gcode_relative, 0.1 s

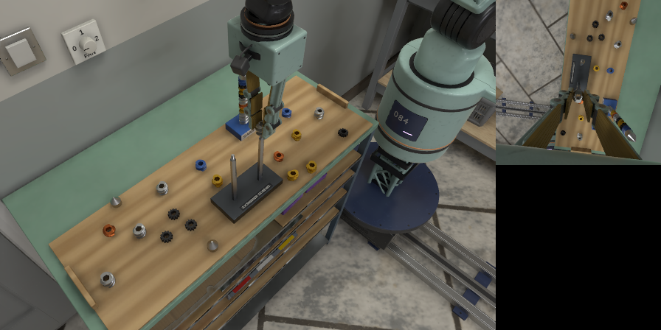R 721 -121 246, 0 0 -100, 0 -100 0, 28. Camera 1145 269 858, -42 -43 -80, -72 69 0

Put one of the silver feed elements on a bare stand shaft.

G91 G1 X-0.1 Y0.0 Z-6.1 A0.0 B0.0 C-0.5 S20.7
